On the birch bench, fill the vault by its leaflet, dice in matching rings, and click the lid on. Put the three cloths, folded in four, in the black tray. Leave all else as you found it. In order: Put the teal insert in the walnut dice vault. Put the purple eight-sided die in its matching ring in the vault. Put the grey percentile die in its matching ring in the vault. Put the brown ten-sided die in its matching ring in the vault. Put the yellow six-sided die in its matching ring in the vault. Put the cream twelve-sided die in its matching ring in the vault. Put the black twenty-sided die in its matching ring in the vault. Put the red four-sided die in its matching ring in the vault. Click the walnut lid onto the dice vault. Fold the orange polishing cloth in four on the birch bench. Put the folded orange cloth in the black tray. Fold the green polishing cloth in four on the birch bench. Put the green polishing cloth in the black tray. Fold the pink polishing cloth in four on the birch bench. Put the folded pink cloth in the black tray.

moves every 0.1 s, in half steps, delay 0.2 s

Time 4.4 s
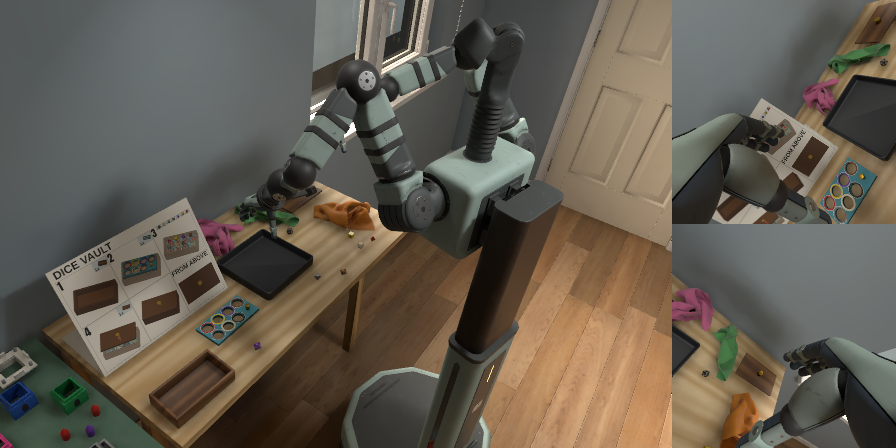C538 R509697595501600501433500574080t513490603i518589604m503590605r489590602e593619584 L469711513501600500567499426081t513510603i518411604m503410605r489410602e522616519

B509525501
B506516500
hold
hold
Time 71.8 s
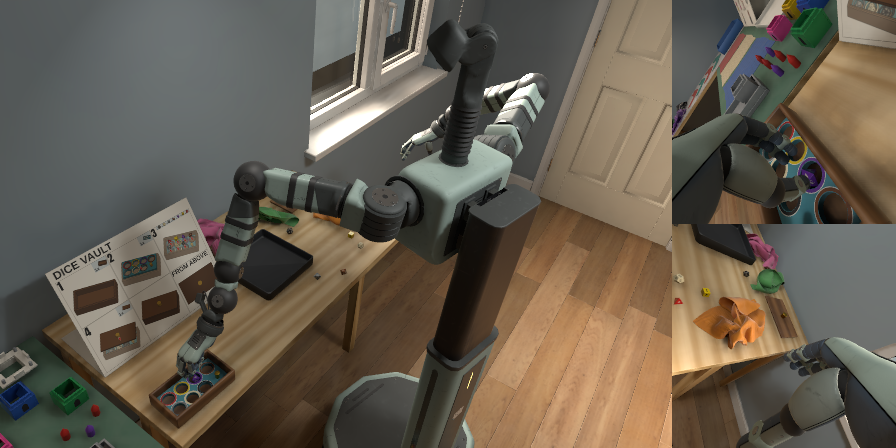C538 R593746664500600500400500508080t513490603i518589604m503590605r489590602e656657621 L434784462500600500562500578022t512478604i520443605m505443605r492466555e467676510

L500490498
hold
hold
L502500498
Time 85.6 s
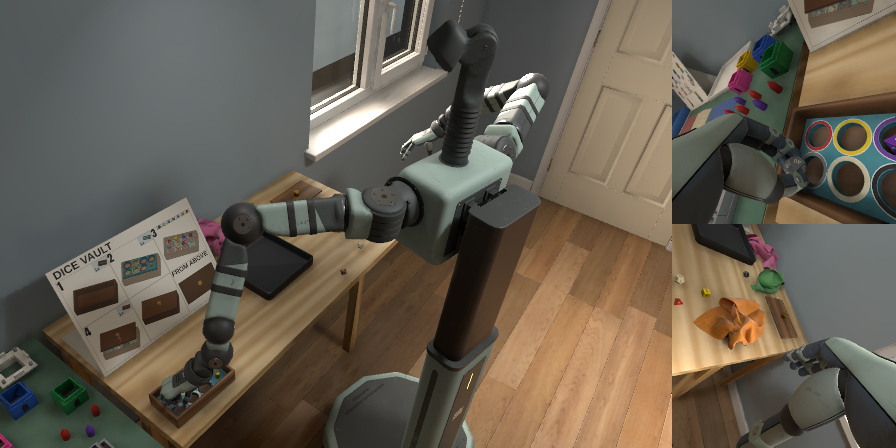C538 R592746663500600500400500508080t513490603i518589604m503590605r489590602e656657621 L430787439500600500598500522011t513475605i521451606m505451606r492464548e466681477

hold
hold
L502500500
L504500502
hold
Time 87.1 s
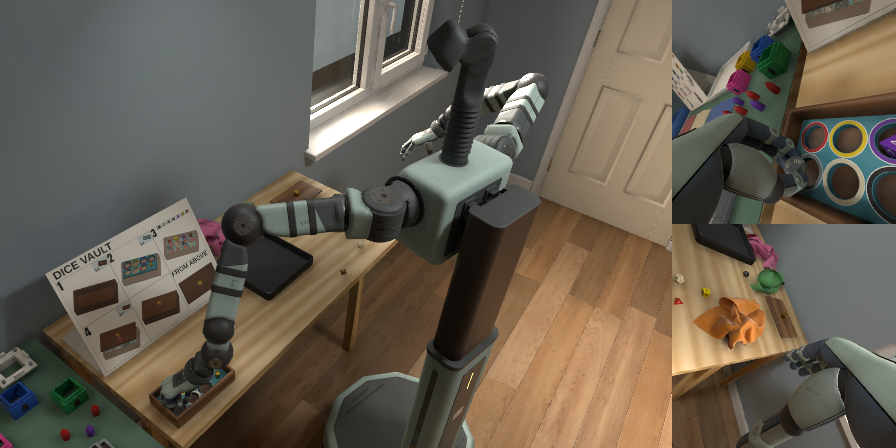C538 R592746664500600500400500508080t513490603i518589604m503590605r489590602e656657621 L430788440500600500598500522011t513475605i521451606m505451606r492464548e466682477

L502498498
hold
hold
hold
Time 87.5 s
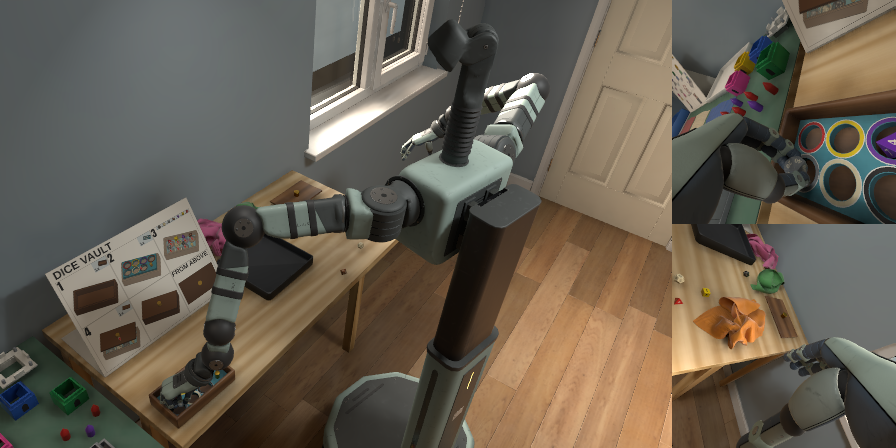C538 R593746664500600500400500508080t513490603i518589604m503590605r489590602e656657621 L430789440499600500598501521011t514475605i520450606m505452605r492464548e466683476

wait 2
Lt500493498i500504498m500502499
Lt500497499i500502499m500501499
L502498500t500501500i500499500m500499500
hold
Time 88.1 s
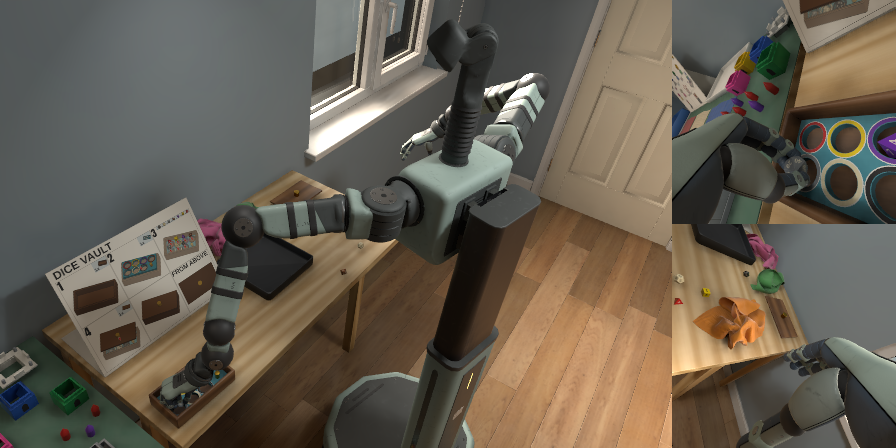C538 R592746664500600500400500508080t513490603i518589604m503590605r489590602e656657621 L430789440499600500598501521011t514475605i520450606m505452605r492464548e466683476

Li499499500m500499500
Lt500501500i500499500m500499500
Lt500503500i500497500m500497500
Lt500505500i500496500m500494500
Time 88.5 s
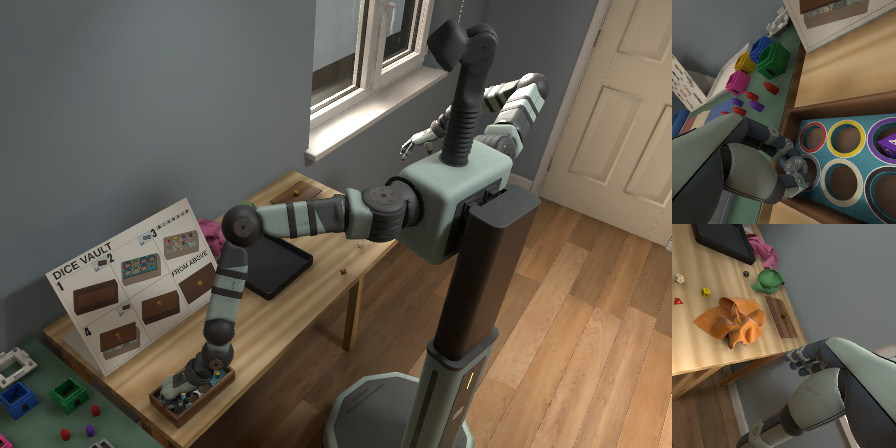C538 R592746664500600500400500508080t513490603i518589604m503590605r489590602e656657621 L430789440499600500598501521014t514476605i520449606m505450605r492464548e466682477

L500498498t500503500m500494500
Lt500501500m500494501
Lt500498500m500495501
hold
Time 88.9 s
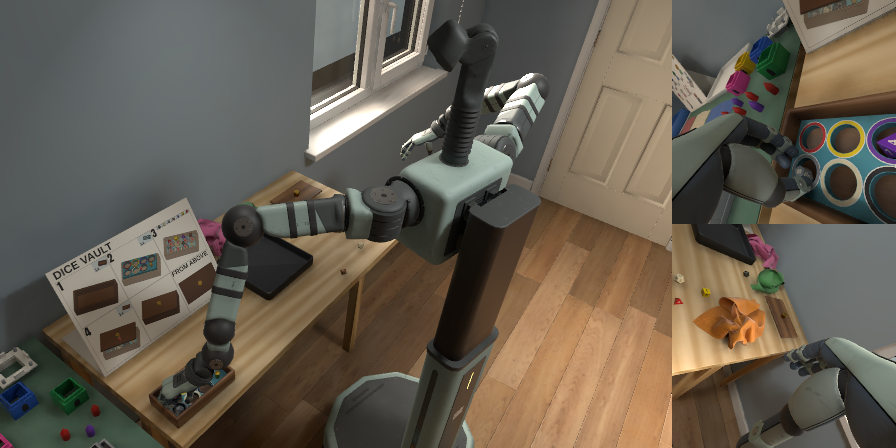C538 R593746664500600500400500508080t513490603i518589604m503590605r489590602e656657621 L430788440499600500598501521021t514480605i520445606m505447605r492464548e466682477

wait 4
L500490498
L500478498m500497502
L502466500i500499500m500499501r500500501
L502458500t499499500m500501500r500501504
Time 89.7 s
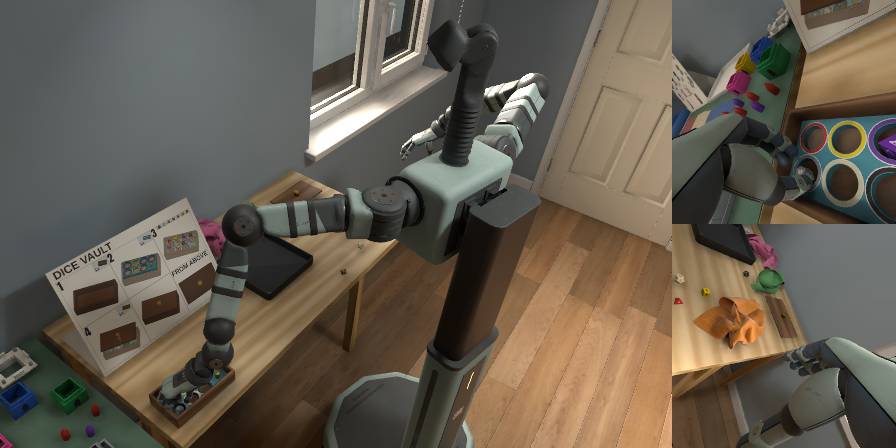C538 R593746664500600500400500508080t513490603i518589604m503590605r489590602e656657621 L430787440499600500598501521021t514478605i520445606m506444605r492464548e466682477

L502462500m500502499r500502505
L502472500r500501505
L502486498i500501499r500501504
hold
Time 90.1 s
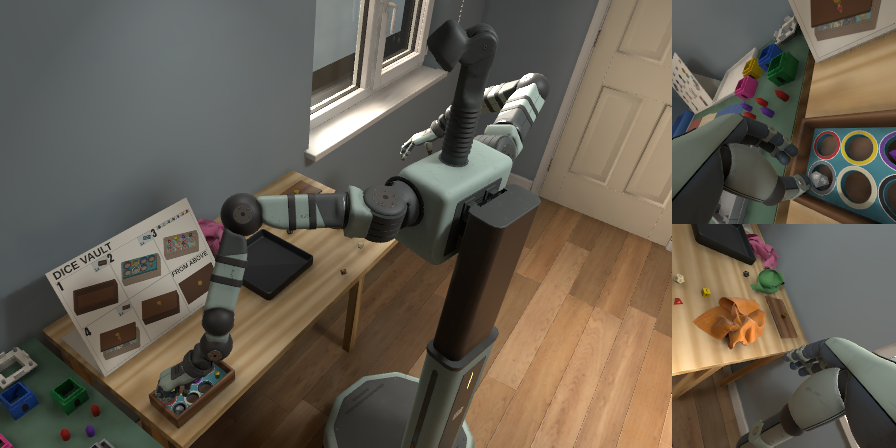C538 R592746664500600500400500508080t513490603i518589604m503590605r489590602e656657621 L430780440499600500598501521021t513478605i520444606m505444606r492466551e465676479

hold
Lt500499499
L504498500t500501500i500498501m500499500
L513498513500508500500t500504500i500495501m500496500
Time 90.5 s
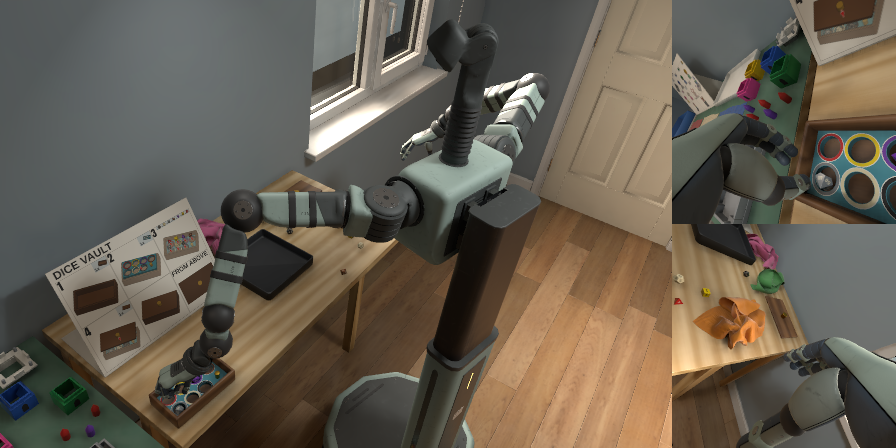C538 R592746664500600500400500508080t513490603i518589604m503590605r489590602e656657621 L430778440499600500598501521020t513477605i520445605m506444605r492466555e465675480

L523498529500516500500t500508500i500492500m500492500
L538500542500524500500t500507500
L546500554500530500500
L549500560500534500500i500498500
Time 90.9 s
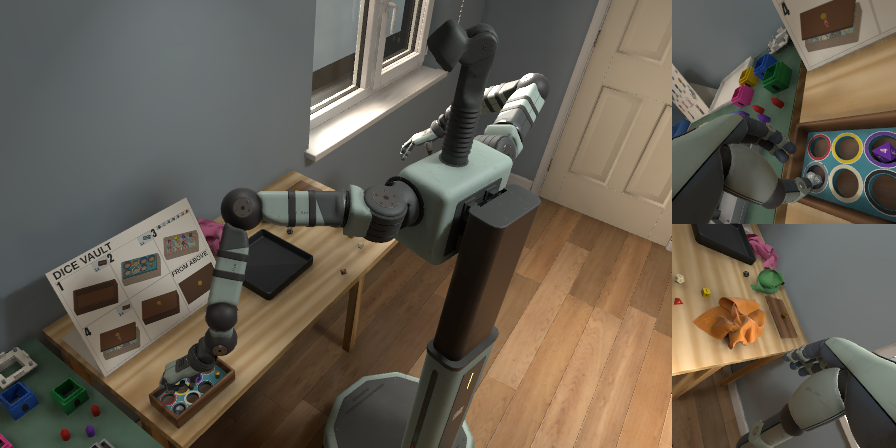C538 R592746664500600500400500508080t513490603i518589604m503590605r489590602e656657621 L433778444499600500599501514031t513482605i520439606m506439605r492466555e465675481

L549498560500534500500
L550498558500534500500
L551500560502534500500
L551500560502534498500
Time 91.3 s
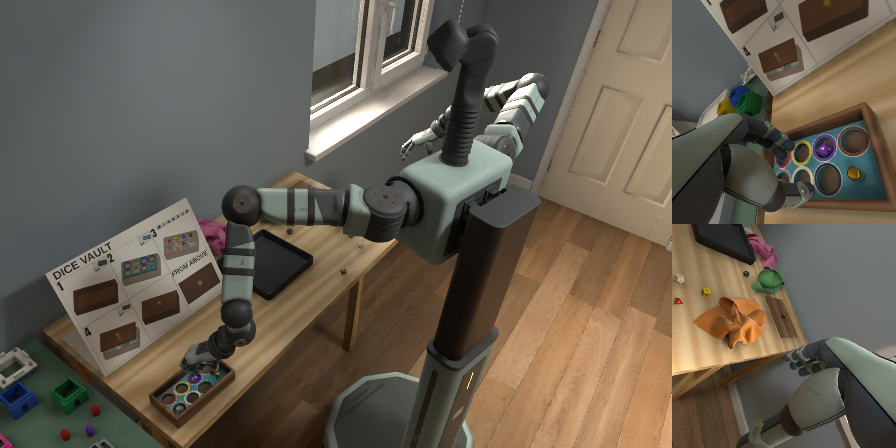C538 R593746664500600500400500508080t513490603i518589604m503590605r489590602e656657621 L443778457499600500599501489036t513485605i520436605m506436605r492466555e465677486

L548500558500534498500e498498498
L548500558500534500500e501488482
L551500560502534500500e503480466
L551500560500534500500e502480464
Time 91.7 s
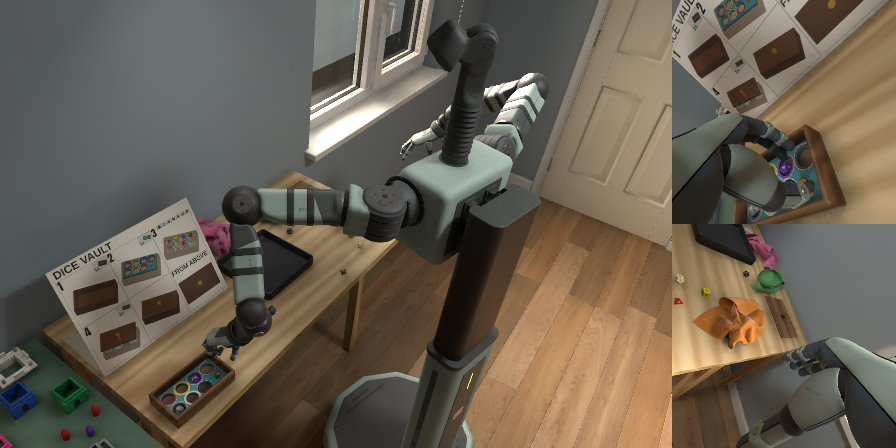C538 R592746664500600500400500508080t513490603i518589604m503590605r489590602e656657621 L453778470500600500594500465036t513485605i520436605m506436605r492466555e465678488

L551498560500536500500e503484478
L550500558500536498500e503484482
L549500560500534498500e503492486
L549498560500534500500e500500502
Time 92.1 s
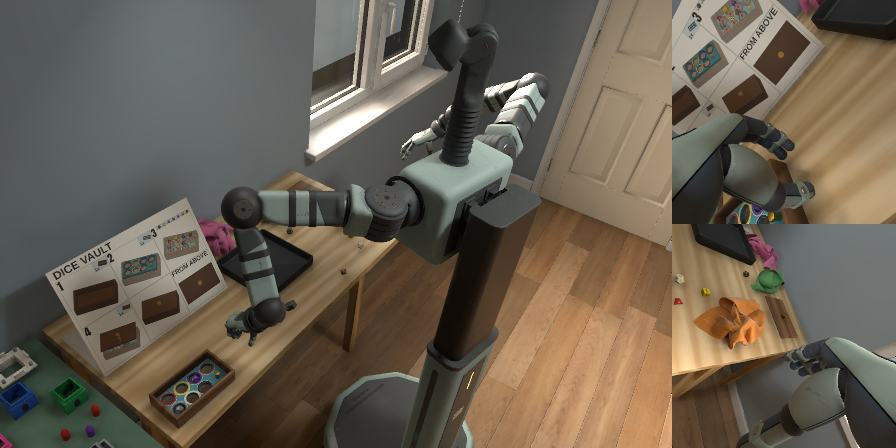C538 R593746664500600500400500508080t513490603i518589604m503590605r489590602e656657621 L464778483500600500582500443036t513485605i520436605m506436605r492466555e465674481

L548500558500534500500
L549500560500534500500
L549500560500534500500
L551498560502534500500
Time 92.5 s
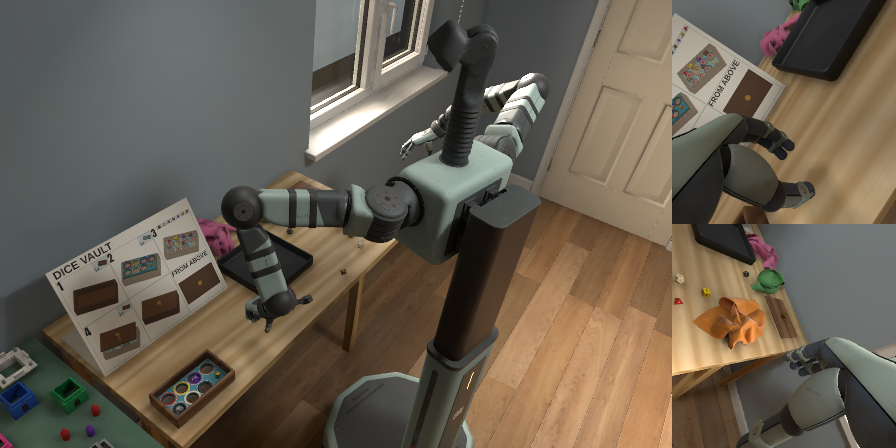C538 R593746664500600500400500508080t513490603i518589604m503590605r489590602e656657621 L474778496500600500565500424036t513485605i520436605m506436605r492466555e465674481

L550500558502534498500
L548500558500534498500
L549498560500534500500
L549498560500534500500
